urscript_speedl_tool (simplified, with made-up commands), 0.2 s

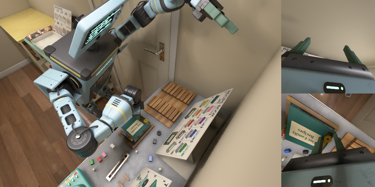R -104 748 452, 0 100 0, -1 0 100, 36. L 231 224 417, 45 34 -83, -63 -54 -56, 110. Base. Camera 811, -9 77 63, 99 12 0

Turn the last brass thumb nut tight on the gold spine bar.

right: speedl(in_tool([0.004, 0.002, 0.001, 0.00, -0.01, -1.65]), a=5)
right: rq_move(171)
left: speedl(in_tool([0.000, 0.000, 0.000, 0.00, 0.00, 0.00]), a=5)
left: rq_move(0)
set_base([0.000, 0.000, 0.00])
